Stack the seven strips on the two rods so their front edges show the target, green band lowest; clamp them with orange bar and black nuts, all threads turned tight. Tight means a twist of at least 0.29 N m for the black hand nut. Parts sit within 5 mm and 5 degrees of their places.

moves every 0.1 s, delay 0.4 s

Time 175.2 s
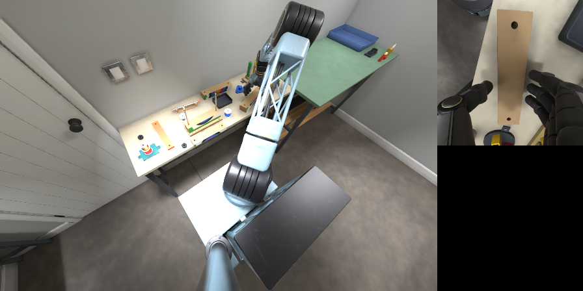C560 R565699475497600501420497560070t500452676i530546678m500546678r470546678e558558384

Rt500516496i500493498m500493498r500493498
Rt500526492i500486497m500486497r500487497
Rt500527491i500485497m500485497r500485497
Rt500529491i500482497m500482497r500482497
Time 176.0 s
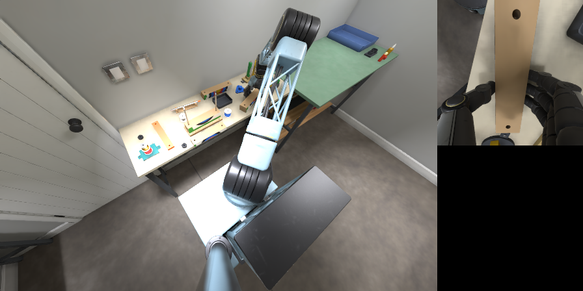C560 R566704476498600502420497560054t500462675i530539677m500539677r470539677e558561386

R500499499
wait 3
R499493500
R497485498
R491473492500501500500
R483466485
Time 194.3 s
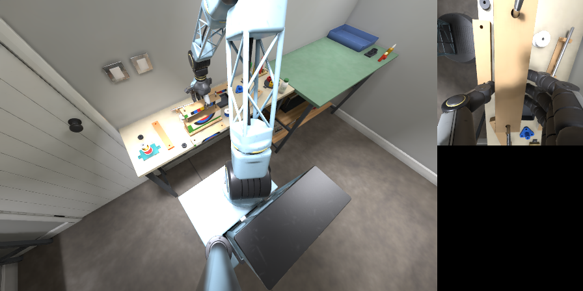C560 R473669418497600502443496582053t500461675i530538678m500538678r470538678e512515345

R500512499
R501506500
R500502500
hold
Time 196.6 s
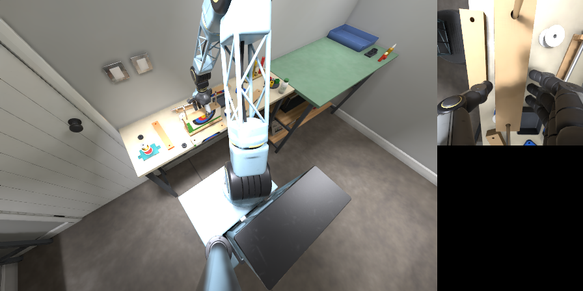C560 R473684418497600502443496582072t500451676i530547678m500547678r470547678e509523357

R502489548501501501500
R504497554501501501500
R506503555502502501500
R508507555
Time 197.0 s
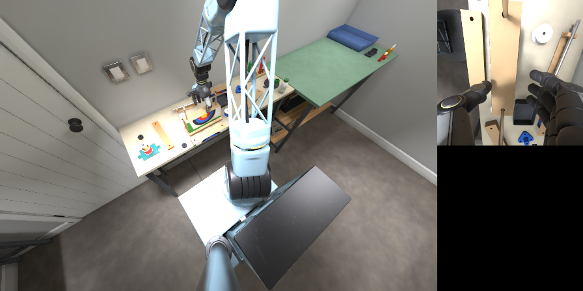C560 R473675425497600503443496582075t500450676i530547678m500548678r470548678e512520354

R509510554502502500500
R510513554502502501500
R511515553503502501500
R513517552
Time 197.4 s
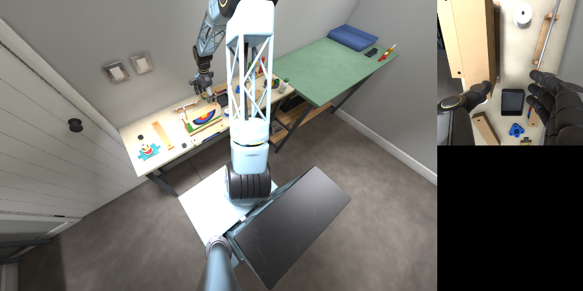C560 R475674446496600504445494583075t500450676i530548678m500548678r470548678e513527363

R514518550503501500500
R515521550
R515523549502501501500
R515525546502502501500
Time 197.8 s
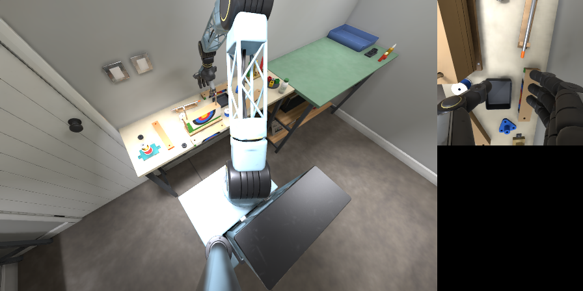C560 R479679468495600506447492584075t500450676i530548678m500548678r470548678e514539376

R512527539
R509528528
R505525517502500500500
R502518508
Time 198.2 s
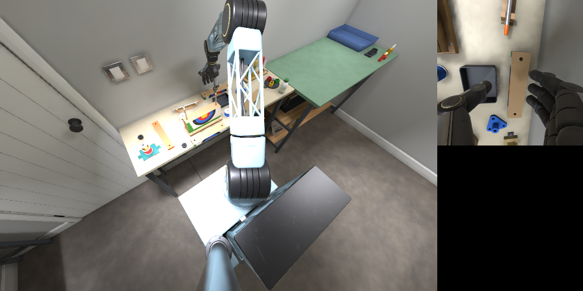C560 R485687488494600507448491585075t500450676i530548678m500548678r470548678e516554388

R500509502
R500504500
hold
hold
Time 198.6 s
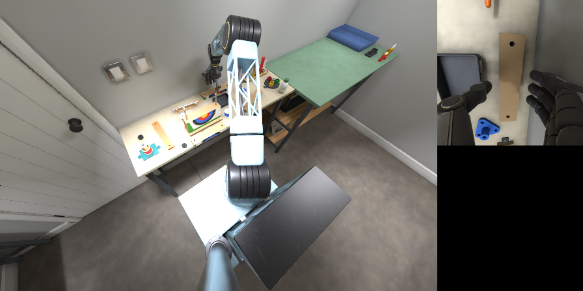C560 R488698498494599509449490585075t500450676i530548678m500548678r470548678e517568397

hold
R504501502t500502500i500498500m500498500r500498500
R510504506i500499500m500499500r500499500
R518508511t500509499i500495499m500495500r500495500
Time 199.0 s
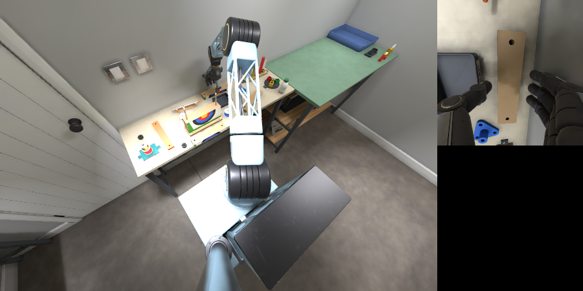C560 R488700499494599509449489585075t500450676i530548678m500548678r470548678e517569398

R521511514t500501500i500499500m500499500r500499500
R516518510t500507499i500496499m500496499r500496499
R507523505t500501500i500499500m500499500r500498500
R501521501501500500500t500505500i500495500m500495500r500495500
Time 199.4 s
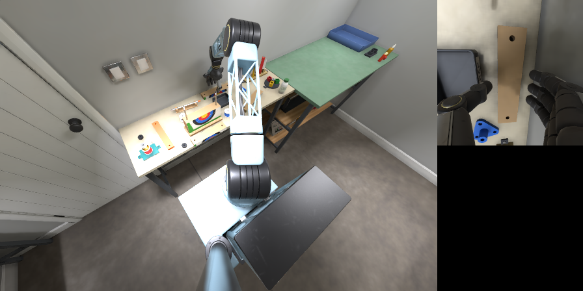C560 R491701500494599509449489585073t500451676i530547678m500547678r470547678e518570398

R500515500t500504500i500495500m500493500r500493500
R501507500t500504500m500495500r500495500
Rt500505500i500495500m500495500r500495500
Rt500499500i500495500m500501500r500501500
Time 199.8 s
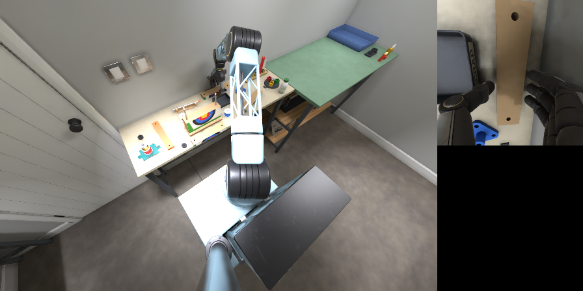C560 R496708504494599509449489585065t500456675i530544678m500544678r470544678e520577401

Rt500504500i500498500m500498500r500498500
Rt500516497i500493499m500492499r500492499
Rt500528492i500487497m500486497r500485497
Rt500531490i500485496m500484496r500484496
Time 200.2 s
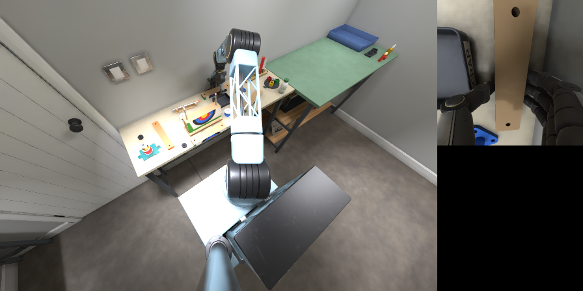C560 R496711504494599510449489585057t500458676i530539678m500539678r470539678e520579402

Rt500531490i500483496m500483496r500482496
hold
R499497499r500483497e504498499
R499492499t500530491m500484497
R498481494
R496469485
R493461474
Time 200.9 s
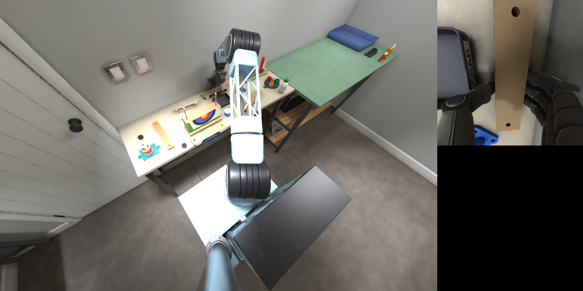C560 R496711504494599510449489585054t500461675i530538678m500538678r470538678e520579402

R492458467
R490458463
R489459461t500529491i500484497r500484496
R489460459
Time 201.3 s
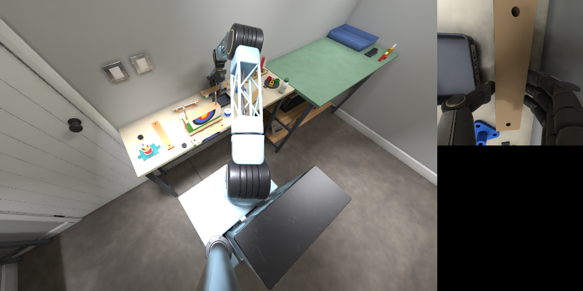C560 R495704501494599510449488585054t500461675i530538678m500538678r470538678e521573399

R489461458
R489462458499499500500
R488463458
R488463457
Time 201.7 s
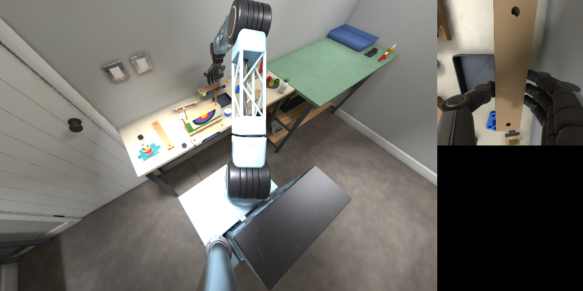C560 R492688487494599511449487585054t500461675i530538678m500538678r470538678e520553388

R488463457
R488462457
R488463457
R488464456498499500500
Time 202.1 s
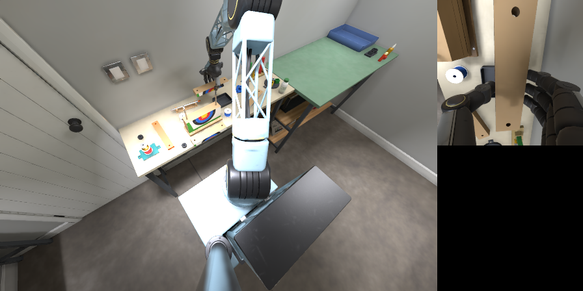C560 R487673471494599511448487585054t500461675i530538678m500538678r470538678e519536374

R488464456
R488466457499499500500
R488469458499499500500
R488475460499498500500
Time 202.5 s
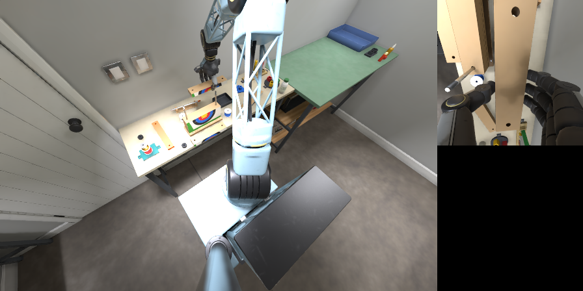C560 R483658453494599511448487585054t500461675i530538678m500538678r470538678e518522357

R489483464499498500500
R490494467499498500500
R491505470499498500500
R493511477499497500500
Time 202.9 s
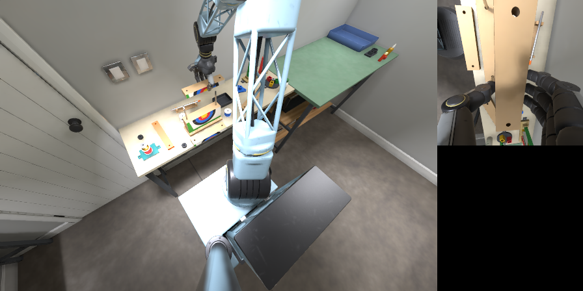C560 R478645436494599511447488584054t500461675i530538678m500538678r470538678e517512339

R496512487e503500502
R499509496e504501505
Re502501504
hold
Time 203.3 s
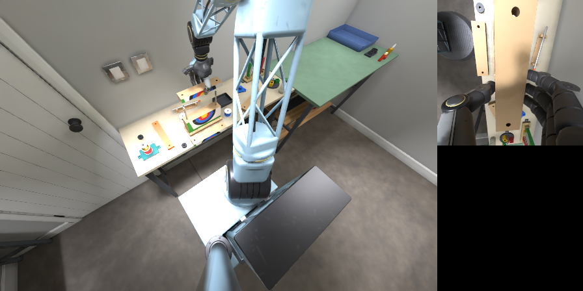C560 R474641422494599511445488583054t500461675i530538678m500538678r470538678e516507328

hold
hold
hold
hold
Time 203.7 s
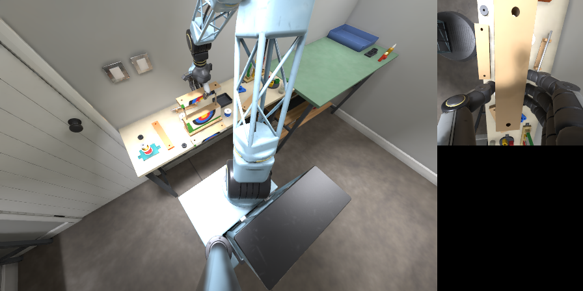C560 R473646419494599510443488582054t500461675i530538678m500538678r470538678e517508328

R500503499500500501500
R501507499
R501510500500499501500
R500510500
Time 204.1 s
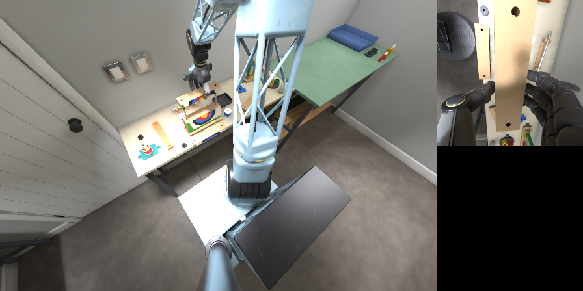C560 R473645419494599510443488582054t500461675i530538678m500538678r470538678e517508328

R499509500
R500507499
R500504500
R501502500
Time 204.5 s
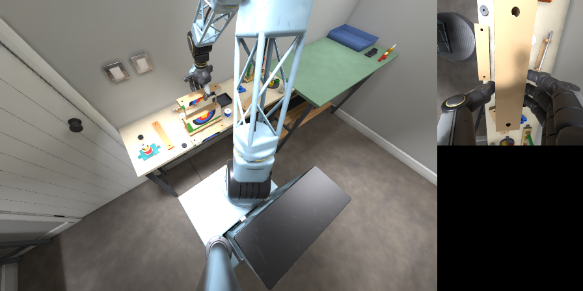C560 R473648419493599510443488581054t500461675i530538678m500538678r470538678e517508330

hold
hold
hold
R500511500
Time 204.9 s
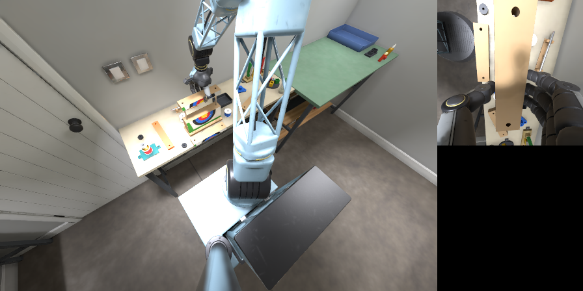C560 R473651419492599510443488581054t500461675i530538678m500538678r470538678e517509332

R500520500
R500518500
hold
hold
R499499499
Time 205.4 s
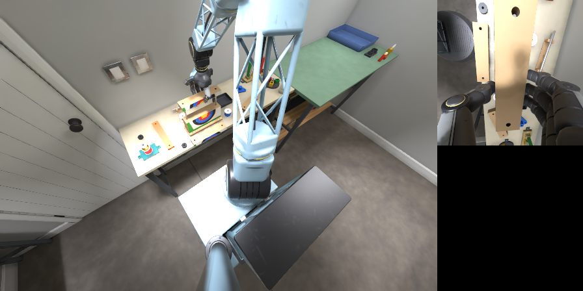C560 R473654419492599510443488581054t500461675i530538678m500538678r470538678e517509333

hold
hold
R501504500
R500511500
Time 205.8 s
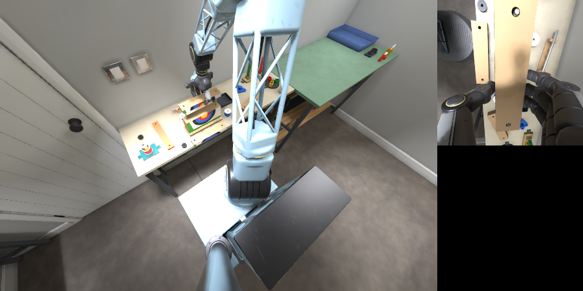C560 R473656419492599510443488581054t500461675i530538678m500538678r470538678e516510336

R500522500
R500530500
R500534499
R500533500
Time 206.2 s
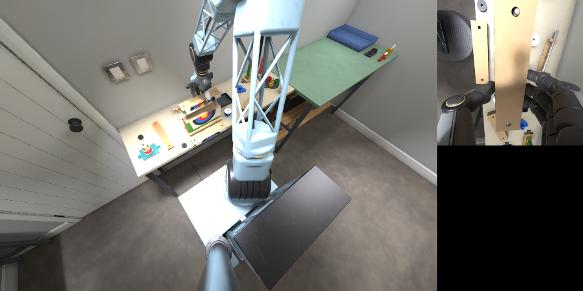C560 R474658419492599510443488581054t500461675i530538678m500538678r470538678e516510336

R500527500
R500519500
R501513499
R501508500
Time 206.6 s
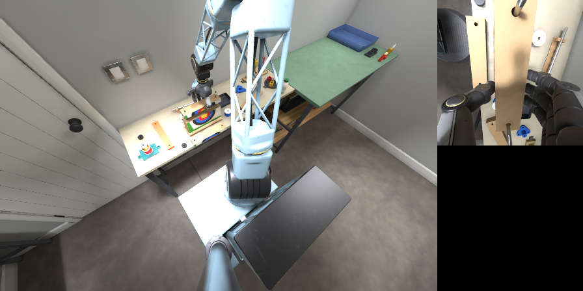C560 R473670419492599509443488581054t500461675i530538678m500538678r470538678e515514343

R500505500
hold
hold
hold
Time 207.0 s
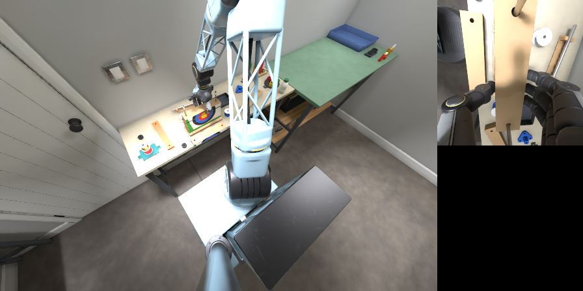C560 R473677419492599509443488581054t500461675i530538678m500538678r470538678e513518349

hold
hold
R500499500t500515497i500492499m500492499r500492499
Rt500501500i500499500m500499500r500499500
Rt500499500i500501500m500501500r500501500
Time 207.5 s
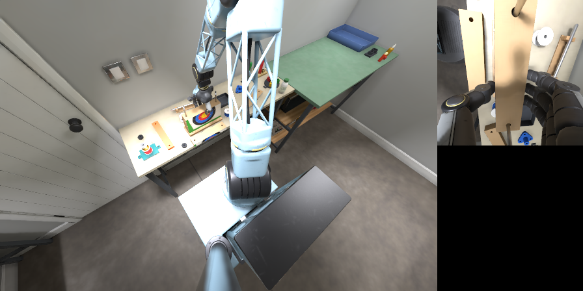C560 R473678419492599510443488581054t500461675i530538678m500538678r470538678e513518350

hold
Rt500500499i500501500m500501500r500501500
Ri500501500m500501500r500501500
Rt500496500i500505500m500505500r500505500
Rt500493500i500506500m500507500r500507500
Rt500493501m500505500r500505500
Rt500496501r500503500
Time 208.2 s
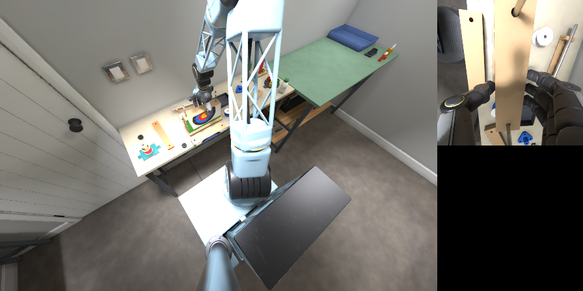C560 R473678419492599510443488581058t500458675i530540678m500540678r470540678e513518350

R500496499
R501489498
R503482489
R507476475500501500500
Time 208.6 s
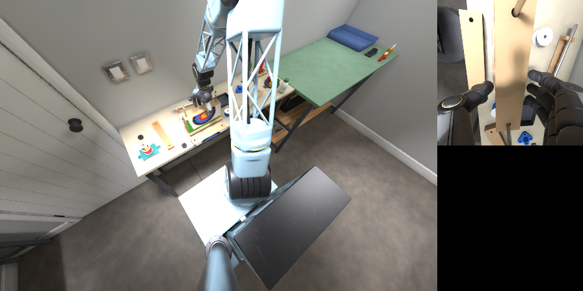C560 R473678419492599510443488581069t500453675i530545678m500545678r470545678e513518350

R511479460t500503500i500497500m500497500r500497500
R513489449501501500500t500506499
R511508448t500501500i500499500m500499500r500499500
R506524455500501500500t500504500i500498500m500498500r500498500
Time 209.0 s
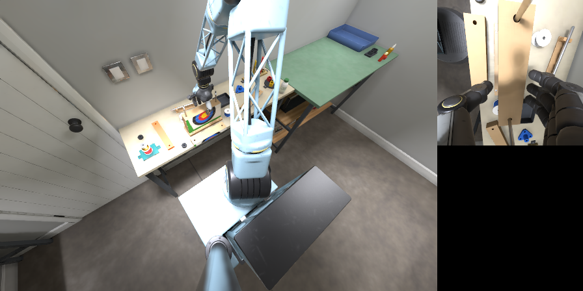C560 R474673416492599510443488581070t500452676i530546678m500545678r470546678e514516346

R501538468500501500500t500500501i500499500m500499500r500499500
R499549480t500501500
R498553489t500499500
R499549495
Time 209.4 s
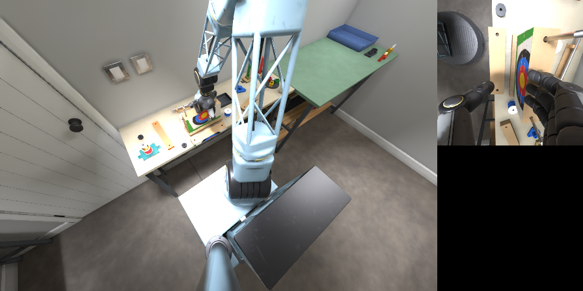C560 R479671397492599511444486582065t500455676i530544678m500543678r470544678e515508331

R500537498
R501524499
R501512500
R500505500
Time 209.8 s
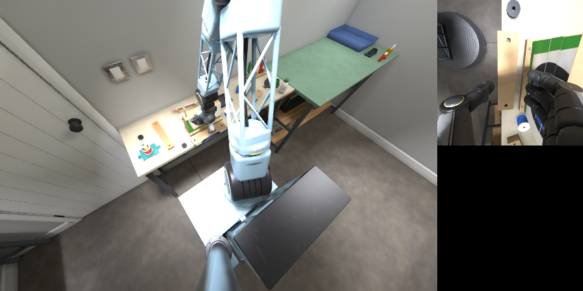C560 R478690389492599511445486582064t500455676i530543678m500543678r470543678e509514341

hold
hold
hold
R502503503
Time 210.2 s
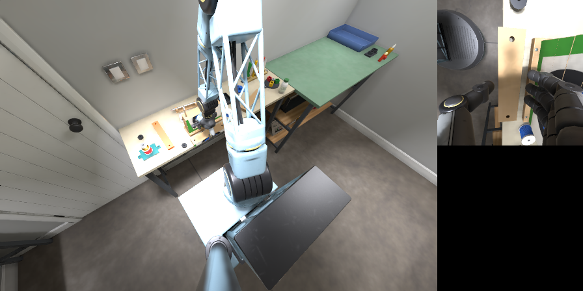C560 R478699389492599511445486582064t500455676i530543678m500543678r470543678e502520351

R506506505
R511512510
R514516512
R512520510
R508520506t500502500i500498500m500498500r500498500
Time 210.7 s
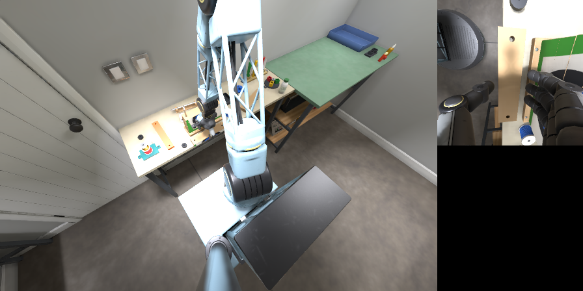C560 R478699389492599511445486582064t500455676i530543678m500543678r470543678e502521352

R503517502t500505500i500495500m500495500r500495500
R501511501i500495500
R500505501t500505500i500495500m500495500r500495500
Rt500501500i500495500m500495500r500495500
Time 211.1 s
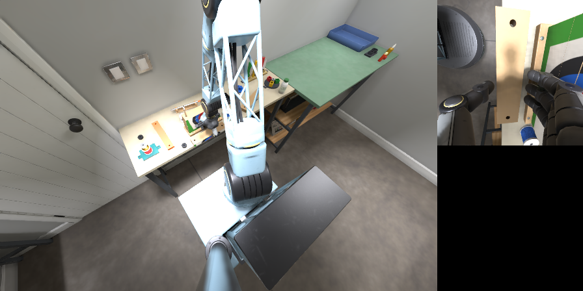C560 R483705393492599511445486582064t500455676i530543678m500543678r470543678e503525359

Rt500511498i500495499m500495499r500495499
Rt500523494i500489498m500489498r500489498
Rt500533489i500485496m500485496r500485496
Rt500532490i500485496
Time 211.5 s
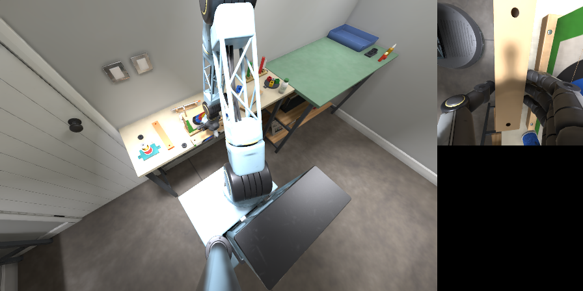C560 R484710394492599511445486582058t500458676i530539678m500539678r470539678e501529364

Ri500483496m500484496r500484496
R500497499t500530491i500484497m500484497
R500491499t500529491
R500479500
R500466501m500485497r500485497
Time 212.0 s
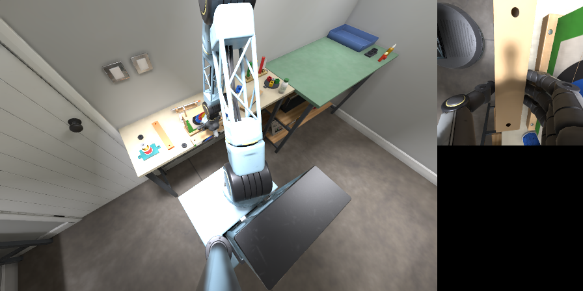C560 R484711394492599511445486582054t500460675i530537678m500537678r470537678e501529364

R500454501t500529492i500485497
R499447501
R498443502t500528492
R498442504
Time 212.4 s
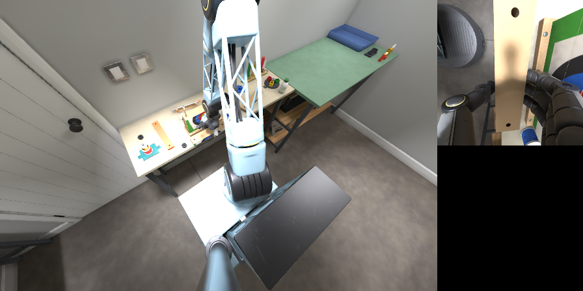C560 R484705394492599511445486582054t500460675i530537678m500537678r470537678e503527360

R498443507
R497444509
R495445512
R492446517
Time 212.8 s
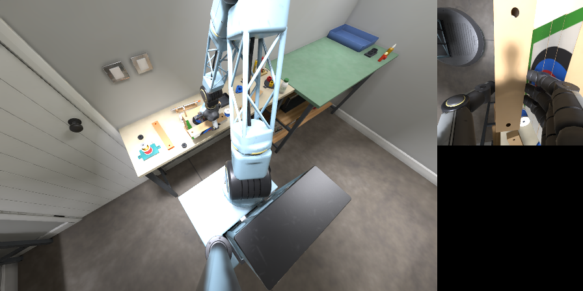C560 R483684394492599512445486582054t500460675i530537678m500537678r470537678e513514343

R490449523
R489454528
R488461530
R487471529
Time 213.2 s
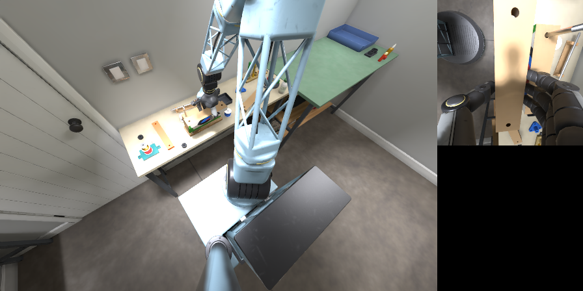C560 R482662398492599512445486582054t500460675i530537678m500537678r470537678e519506324

R487485528500499501500e503505518
R488498527
R491507521
R494510512
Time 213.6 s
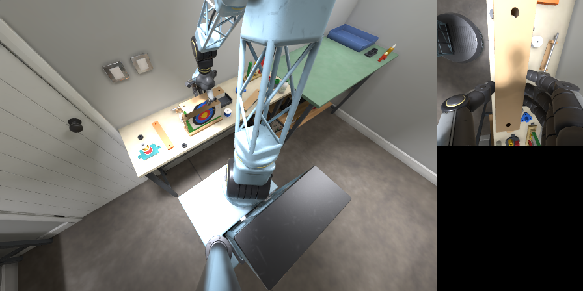C560 R478644409492599511445486582054t500460675i530537678m500537678r470537678e519504318

R497509503500500500500
hold
hold
hold
